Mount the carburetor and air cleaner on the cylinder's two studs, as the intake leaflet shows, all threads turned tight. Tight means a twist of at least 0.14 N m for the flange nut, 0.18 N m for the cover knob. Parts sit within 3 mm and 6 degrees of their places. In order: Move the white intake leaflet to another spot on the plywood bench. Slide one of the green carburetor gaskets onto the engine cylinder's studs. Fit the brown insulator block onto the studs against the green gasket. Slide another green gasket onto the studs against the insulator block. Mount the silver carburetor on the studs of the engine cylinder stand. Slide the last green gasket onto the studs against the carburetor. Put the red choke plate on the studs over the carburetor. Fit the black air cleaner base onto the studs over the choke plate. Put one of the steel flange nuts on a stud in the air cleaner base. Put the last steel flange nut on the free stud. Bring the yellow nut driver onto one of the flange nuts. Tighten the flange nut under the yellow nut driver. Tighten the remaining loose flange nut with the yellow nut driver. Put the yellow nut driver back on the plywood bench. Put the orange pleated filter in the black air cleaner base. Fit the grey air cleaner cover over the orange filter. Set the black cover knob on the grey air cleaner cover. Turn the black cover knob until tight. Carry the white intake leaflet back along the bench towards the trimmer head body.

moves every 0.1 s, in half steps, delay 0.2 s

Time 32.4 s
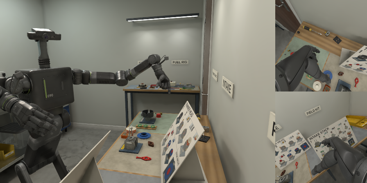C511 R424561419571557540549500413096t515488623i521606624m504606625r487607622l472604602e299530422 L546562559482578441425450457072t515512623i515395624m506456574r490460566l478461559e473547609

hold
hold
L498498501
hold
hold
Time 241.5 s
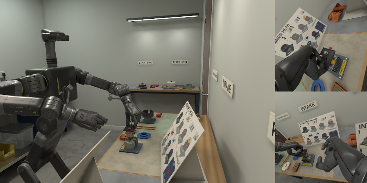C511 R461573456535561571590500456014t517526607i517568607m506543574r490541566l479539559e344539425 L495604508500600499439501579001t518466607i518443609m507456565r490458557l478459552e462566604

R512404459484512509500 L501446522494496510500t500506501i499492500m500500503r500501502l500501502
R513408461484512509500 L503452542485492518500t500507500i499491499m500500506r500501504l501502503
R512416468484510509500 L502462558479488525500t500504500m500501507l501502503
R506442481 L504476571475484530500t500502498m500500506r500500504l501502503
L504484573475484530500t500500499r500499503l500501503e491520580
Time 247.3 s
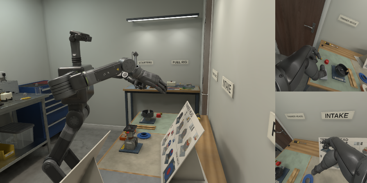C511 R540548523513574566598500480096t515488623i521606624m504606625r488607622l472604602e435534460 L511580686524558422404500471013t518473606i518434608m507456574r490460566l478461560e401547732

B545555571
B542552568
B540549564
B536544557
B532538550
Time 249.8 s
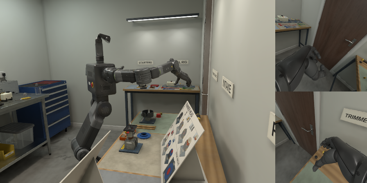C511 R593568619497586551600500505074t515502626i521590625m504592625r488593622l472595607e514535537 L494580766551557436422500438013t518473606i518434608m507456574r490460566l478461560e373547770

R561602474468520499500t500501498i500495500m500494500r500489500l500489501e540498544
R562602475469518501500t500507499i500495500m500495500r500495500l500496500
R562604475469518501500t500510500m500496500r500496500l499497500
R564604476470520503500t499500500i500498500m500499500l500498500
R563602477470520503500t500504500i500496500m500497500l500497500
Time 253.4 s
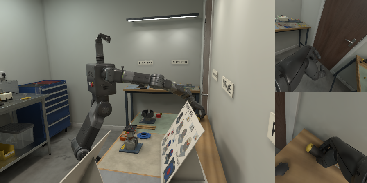C511 R623630612501600504597501476024t516528624i520568626m504566625r487563622l472562609e537550577 L494580766551557436422500438013t518473606i518434608m507456574r490460566l478461560e373547770

Rt502537483
hold
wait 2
R498496496
hold
hold
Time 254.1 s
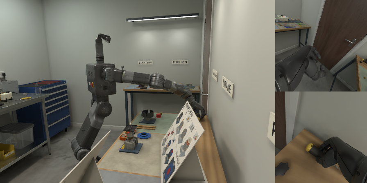C511 R623630612501600505597501476024t517528624i521568626m504565625r487563622l472562609e537550577 L494580766551557436422500438013t518473606i518434608m507456574r490460566l478461560e373547770

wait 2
Rt500537483r501495498 Lt500502504i499496506m499500505
Lt500512513i500484515m498496522
Lt499527517i501470516m498473543
Lt499533513i506470510m500448545
Lt499526505i504481503m501447529
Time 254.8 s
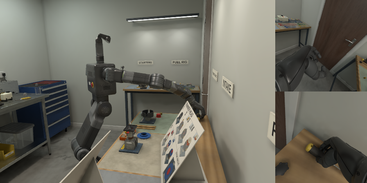C511 R623630612501600505597501476024t516528624i521568626m504565625r488563621l472562609e537550577 L494580766551557436422500438035t518485619i517416623m505453597r490460566l478461560e373547770

Lt498513499i505491499m501462509
Lt498506498i503496499m501481500
Li502497499
hold
Lt500501500
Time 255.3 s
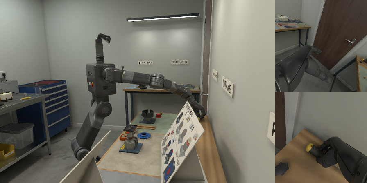C511 R623630612501600505597501476024t516528624i521567626m504565625r488563621l472562609e537550576 L494580766551557436422500438096t515511623i524396625m506395626r490460566l478461560e373547770

R497488499
R496478500
R489460506504498498500
R480446513505494497500
R459432529510486497500
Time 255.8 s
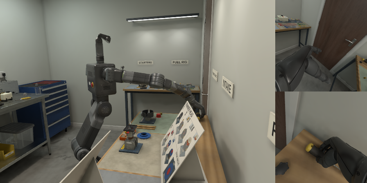C511 R622627612501600505597500476024t516528624i521567626m504565625r488563621l472562609e537549575 L494580766551557436422500438096t515512623i524395624m506394625r490460566l478461560e373547770

R442428543512478498500e483456443
R430426555515474499500
R424428558516472500500t500537484m500488496
R423430558518472499500
R421430559519470501500
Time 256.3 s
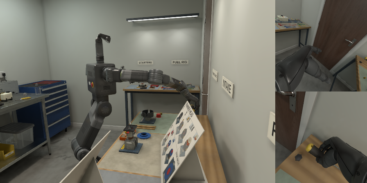C511 R610611623502599515600500492024t516528624i521567626m504565625r488563621l472562609e532540562 L494580766551557436422500438096t515512623i524395624m506394625r490460566l478461560e373547770

R421430559519470501500
R422428561518470504500
R422430561518470504500e487482480
R424430560518470504500e490482485
R424432560519470506500e491484487
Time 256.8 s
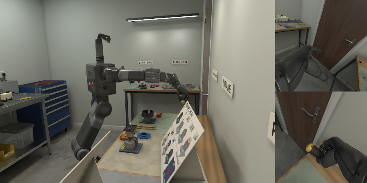C511 R591594638495596529599500516024t515527624i521567626m503565626r488563621l472562609e527536553 L494580766551557436422500438096t515512623i524395624m506394625r490460566l478461560e373547770

R424432560517472506500e494484494
R424430560517472506500
R424430560516472507500
R425430559516470507500
R426432561516470509500
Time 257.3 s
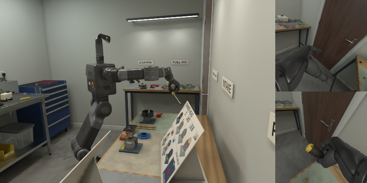C511 R573579653483590540592500538024t515527624i521567626m503565626r488563621l472562609e526533551 L494580766551557436422500438096t515512623i524395624m506394625r490460566l478461560e373547770

R425432562516470509500
R425432562516472509500
R425430562515472510500e513484525
R425432562516470512500e516480533
R426432561514470513500
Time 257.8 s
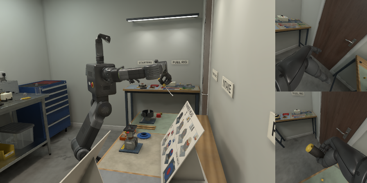C511 R555563668467583545581500559024t515527624i521567626m503565626r488563621l472562609e528530556 L494580766551557436422500438096t515512623i524395624m506394625r490460566l478461560e373547770

R426432561514472513500
R426430561512472514500
R425432562512472514500
R425432564512470514500
R427434563512470514500
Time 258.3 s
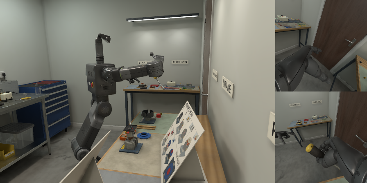C511 R537547683448574544565500576024t515527624i521567626m503565626r488563621l472562609e533527566 L494580766551557436422500438096t515512623i524395624m506394625r490460566l478461560e373547770

R430434559510472515500e518484570
R435440552508476514500
R455458534505484509500
hold
hold
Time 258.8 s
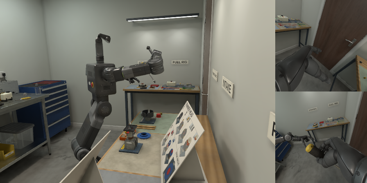C511 R521533696432564536547500588024t515527624i521567626m503565626r488563621l472562609e537524581 L494580766551557436422500438096t515512623i524395624m506394625r490460566l478461560e373547770

hold
hold
hold
Rm501487494
R499500498
hold
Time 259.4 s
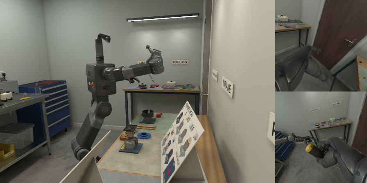C511 R520532696432564536547500588024t515527624i521567626m503565626r488563621l472562609e537524582 L494580766551557436422500438096t515512623i524395624m506394625r490460566l478461560e373547770

hold
hold
hold
B497496499
B491490498
B484481497
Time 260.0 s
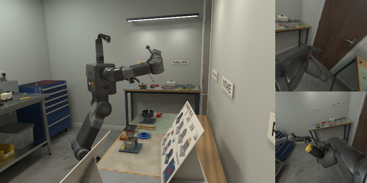C511 R520533696432564536547500588024t515527624i521567626m503565625r488563621l472562609e537524581 L494580766551557436422500438096t515512623i524395624m506394625r490460566l478461560e373547770

R499494485 B477474496
B471467494
R499496489 B465461493
B461455492
B457451491
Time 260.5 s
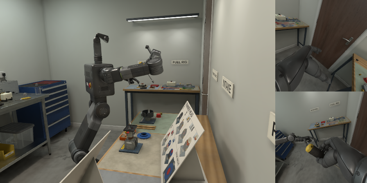C511 R517532676433564537548500588024t515527624i521567626m503565625r488563621l472562609e531524560 L492580746550557435420500439096t515512623i524395624m506394625r490460566l478461560e371546753

B455449490
B453447490
B452445490
B452445490
B453447491
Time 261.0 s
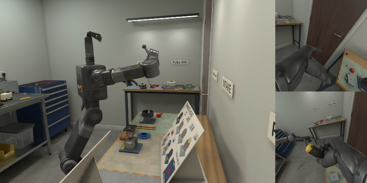C511 R510533639434564539551500586024t515527624i521567626m503565625r488563621l472562609e520524523 L487580710547557433419500442096t515512623i524395624m506394625r490460566l478461560e366547721

B455449491
B459453492
B464458492
B468464493
B474470494
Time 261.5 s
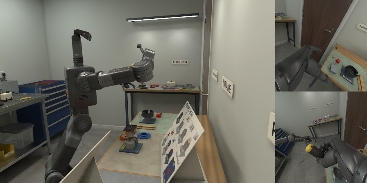C511 R502532606435564541554500584024t515527624i521567626m503565625r488563621l472562609e509524488 L481579678546557432417500444096t515512623i524395624m506394625r490460566l478461560e361547690

B479476496
B486484498
B493492499
B499498496
B500500488
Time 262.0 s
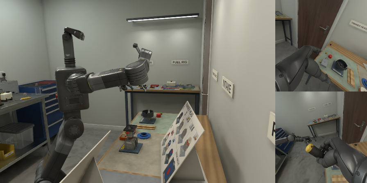C511 R497532588436564542555500583024t515527624i521567626m503565625r488563621l472562609e503524473 L478579660545558432416500446096t515512623i524395624m506394625r490460566l478461560e358547677

Rt503537484 B500499477
B499498466
B499496456
B499496447
B499495439
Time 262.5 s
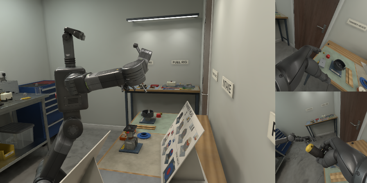C511 R501533582439564546561500579024t515527624i521567626m503565625r488563621l472562609e496524463 L486580655539557428412500452096t515512623i524395624m506394625r490460566l478461560e370547680

B499495431
B499494425
B499494420
B498494417
B498494415
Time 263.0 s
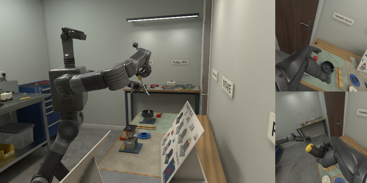C511 R506533555452564560578500563024t515527624i521567626m503565625r488563621l472562609e474524440 L510580630521557421404500474096t515512623i524395624m506394625r490460566l478461560e404547681

B498494415
B498494417
B498494420
B499495424
B499495429
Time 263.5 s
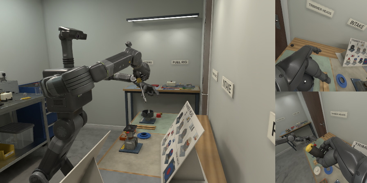C511 R504532521471564571593500537024t515527624i521567626m503565625r488563621l472562609e439524421 L529580591497557418400500503096t515512623i524395624m506394625r490460566l478461560e443547671

B499496436
B499496445
B499497454
B499497464
B500498475
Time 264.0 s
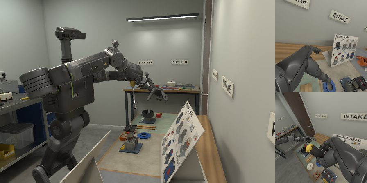C511 R496532495488564576599500515024t515527624i521567626m503565625r488563621l472562609e411524414 L536580558478557421404500526096t515512623i524395624m506394625r490460566l478461560e469547657

B500499486
hold
hold
hold
hold
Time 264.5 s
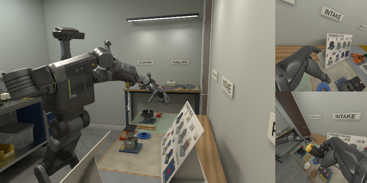C511 R492532489493564577600500508024t515527624i521567626m503565625r488563621l472562609e405524413 L537580549473557423405500532096t515512623i524395624m506394625r490460566l478461560e475547653

hold
hold
Re504510500
Re511532499
Re518552499
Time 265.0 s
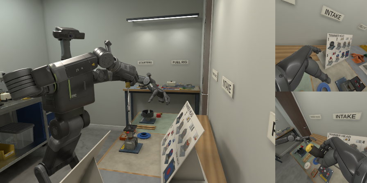C511 R492532489493564577600500509024t515527624i521567626m503565625r488563621l472562609e405525413 L537580549474557422405500532096t515512623i524395624m506394625r490460566l478461560e475547653

Re524564503
Re529566507 Le500500500
Re529564511
Re535566517
Re538566523
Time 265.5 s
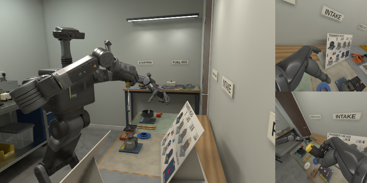C511 R492533489493564577600500508024t515527624i521567626m503565625r488563621l472562609e411538414 L537580549474557422405500532096t515512623i524395624m506394625r490460566l478461560e475547653

Re538568527
Re538564532
Re542564539
Re542562543
Re534546536
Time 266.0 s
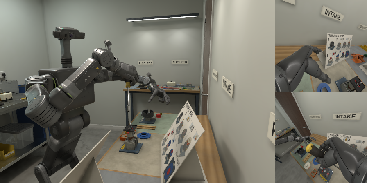C511 R492532489493564577600500508024t515527624i521567626m503565625r488563621l472562609e419554420 L537580549474557422405500532096t515512623i524395624m506394625r490460566l478461560e475547653

hold
hold
hold
R500512530504492507500 L473516483500498500500
R505528563510484515500 L449536469
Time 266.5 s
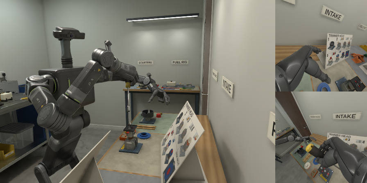C511 R492533489493564577600500508024t515527624i521567626m503565625r488563621l472562609e423560425 L537580549474557422405500532096t515512623i524395624m506394625r490460566l478461560e475547653

R510540588513478520500 L430552459498498501500
R509538586512478521500 L431550458496496500500
R508536585510476522500 L429550457e495540498
R507536583510476522500 L427548454496498502500e488572495
R507536583510476522500 L428552455498498501500
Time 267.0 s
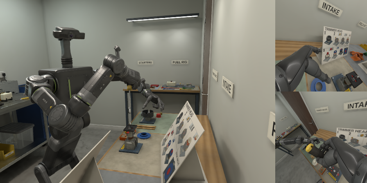C511 R494540507472555579596514524024t515527624i521567626m503565625r488563621l472562609e432564434 L523590541475556421405500530096t515512623i524395624m506394625r490460566l478461560e474550653

R507538587508476523500 L427554454498496501500
R507540583507478521500 L428554455497496499500
R504546571505480518500 L425554455497496499500
R503544546502486512500t502537485 L432548460497496499500
R499542523 L440542462
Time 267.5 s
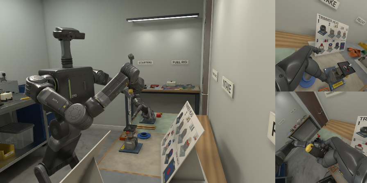C511 R496550526449542575586528543024t515527624i521567626m503565625r488563621l472562609e441568449 L507603530477554419404500528096t515512623i524395624m506394625r490460566l478461560e465577649

R498532508 L457530471500498500500
R497518499500500500500 L475514484
R499504498
L498500501500500500500
hold
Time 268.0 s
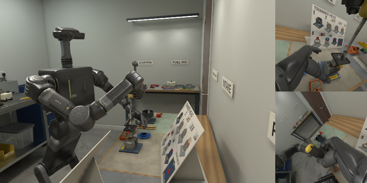C511 R496556529445540573583530547024t514526625i521566626m503565625r488563621l472562609e442571452 L498610525478553418403500526096t515512623i524395624m506394625r490460566l478461560e457590644

R497498499
R499510494
R501522490497500499500
R502528492
R500524496
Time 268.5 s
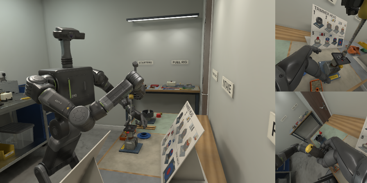C511 R496559529445541573583530546024t514526625i521566626m503565625r488563621l472562609e441572451 L498610525478553418403500526096t515512623i524395624m506394625r490460566l478461560e457590644

R498518496498500501500
R496512497
R497506495
R496502493
R497500490
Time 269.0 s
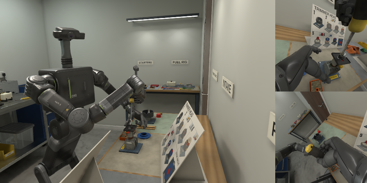C511 R496563528445542572583531546024t514526625i521566626m503565625r488563621l472562609e440574451 L498610525478553418403500526096t515512623i524395624m506394625r490460566l478461560e457590644

R496498489
R498498488
R497498486500502500500
R495498482502512495500
R491498480504524486500
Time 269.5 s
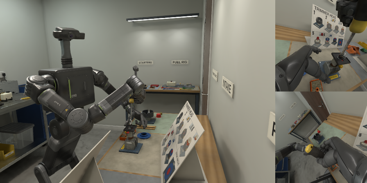C511 R496563526445541572583531546024t514526625i521566625m504565625r488563621l472562609e440574450 L498610525478553418403500526096t515512623i524395624m506394625r490460566l478461560e457590644

R490498478506532481500
R488498479506536481500
R489500481504536482500
R490500482505538484500t503538484i499478492m501488495r500495498
R491500484506538483500
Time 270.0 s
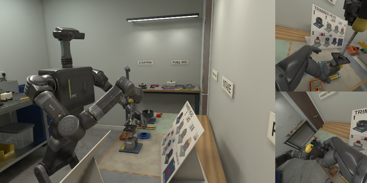C511 R495561523472544586596515523024t515526625i521566625m504565625r488563621l472562609e430581443 L498610525478553418403500526096t515512623i524395624m506394625r490460566l478461560e457590644

R490500482506536483500
R489498476510532485500
R491496471516530487500
R492496468519528489500
R493498467520526491500
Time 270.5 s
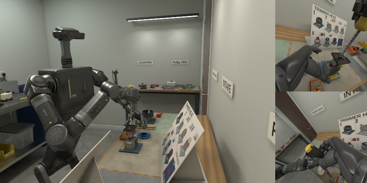C511 R494560520499539592600503499024t515526625i522566625m504565625r488562621l472562609e418590439 L498610525478553418403500526096t515512623i524395624m506394625r490460566l478461560e457590644

R492498465520526491500
R491500466520526491500
R492500468521526493500r500497499
R492500468521526493500
R493502467522526495500
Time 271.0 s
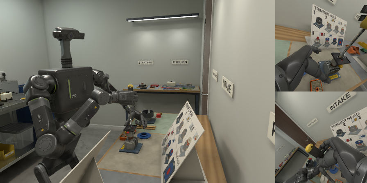C511 R493559513521522595598498479024t515526625i522566625m504565625r487562621l472562609e406600441 L498610525478553418403500526096t515512623i524395624m506394625r490460566l478461560e457590644

R492502468520528496500
R493502470520528496500
R495502473519526497500
R495502482514524497500
R494502494508522498500
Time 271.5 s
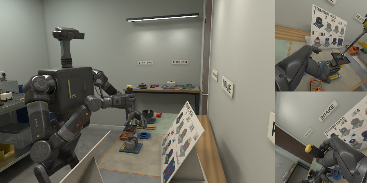C511 R492559506542505591591500458024t515526625i522566625m504564625r487562621l472562609e395610451 L498610525478553418403500526096t515512623i524395624m506394625r490460566l478461560e457590644

R496504500502520499500
R497506504500514500500
R499506503501508502500
hold
hold
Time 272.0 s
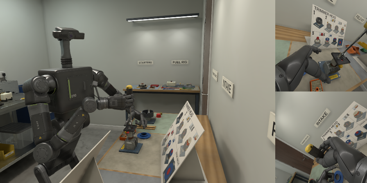C511 R492559506554501584584500446024t515526625i522566625m504565625r487562621l472562609e392615462 L498610525478553418403500526096t515512623i524395624m506394625r490460566l478461560e457590644

hold
R501500497
R502498499498498501500
R504498498498486501500
R507498496500474500500e509466424
R507498492500466500500
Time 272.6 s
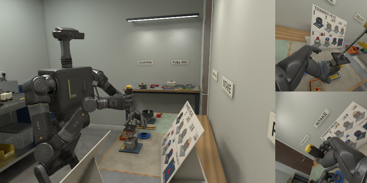C511 R492559506554502584584500446024t515526625i522566625m504565625r487562621l472562609e393615461 L498610525478553418403500526096t515512623i524395624m506394625r490460566l478461560e457590644

R507498492500464500500t504539483i498477491
R505500493500464500500
R506500494501466502500
R506500494501466502500
R507498496500466500500
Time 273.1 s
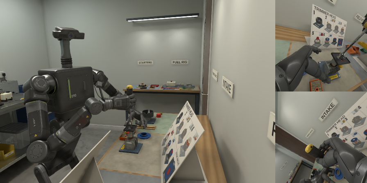C511 R493559506529502596596500471024t515526625i522566625m504565625r487562621l472562609e396603440 L498610525478553418403500526096t515512623i524395624m506394625r490460566l478461560e457589644

R507498496500464500500
R506498499500464500500
R506498499500464500500
R506498499500464500500
R506498499500464500500
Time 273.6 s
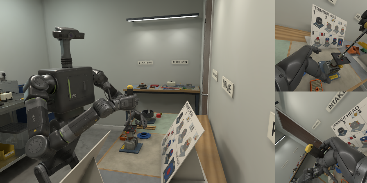C511 R494559505502502600600501498024t515526625i522566625m504565625r487562621l472562609e404596436 L498610525478553418403500526096t515512623i524395624m506394625r490460566l478461560e457589644

R506498499500464500500
R504498500500466500500 L499498498
R504498500500466500500
R505498502500466500500
R505498502500464500500
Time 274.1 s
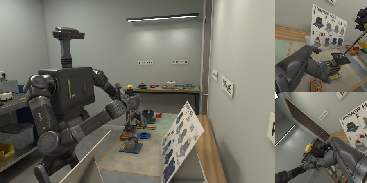C511 R494559505473502596596501527024t515526625i522566625m504565625r487562621l472562609e415593440 L498610525478553418403500526096t515512623i524395624m506394625r490460566l478461560e457589644

R505498502500464500500
R505498502500466500500
R503500501500478500500
hold
R496504497
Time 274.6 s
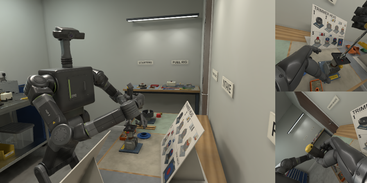C511 R495559506447502585585501553024t515526625i522566625m504564625r487562621l472562609e427586445 L498610525478553418403500526096t515512623i524395624m506394625r490460566l478461560e457589644

R496504497
R497506499
hold
R499504498500500500500
R499504498
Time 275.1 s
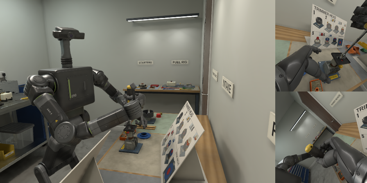C511 R495559506446502584584501554024t516526625i522566625m504564625r487562621l472562609e428586446 L498610525478553418403500526096t515512623i524395624m506394625r490460566l478461560e457589644

Rt502539483r501498500
R497500499
R497490499
R499478498
R499464498
R503464510492498502500
